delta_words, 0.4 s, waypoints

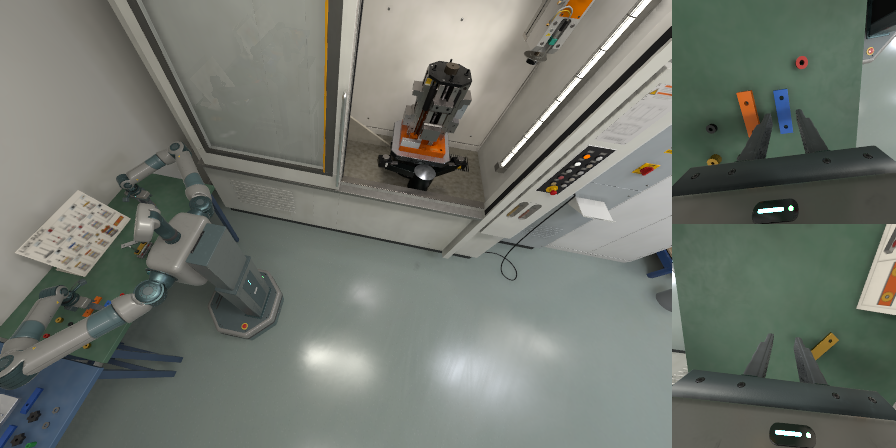R -1159 1383 941, 0 100 0, -98 0 19, 39. L -1206 1416 299, 0 100 0, 98 0 -20, 44. Base. Camera 1460, 5 85 52, 100 -5 0

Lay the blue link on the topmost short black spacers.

R right 0 tipaway 0 L left 1 down 31 near 1 tipaway 0 B500500500
